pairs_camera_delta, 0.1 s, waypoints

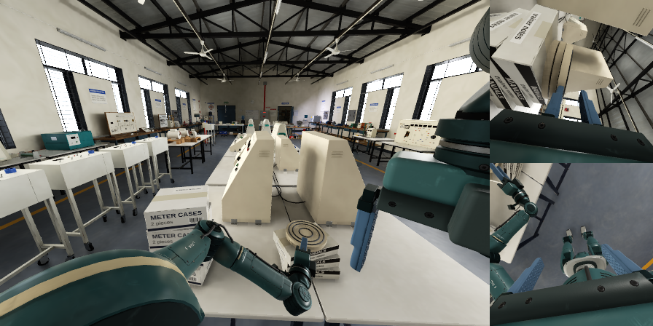R 170 118 142, 0 96 29, 68 21 -70, 110. L 229 317 632, 41 -28 87, -1 -95 -30, 30. Camera 697, 0 -96 -29

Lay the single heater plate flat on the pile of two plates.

R: position x=+0 y=+1 z=+1 | L: position x=+6 y=-5 z=+14 rotation rx=-0.3 ry=+0.4 rz=+0.4
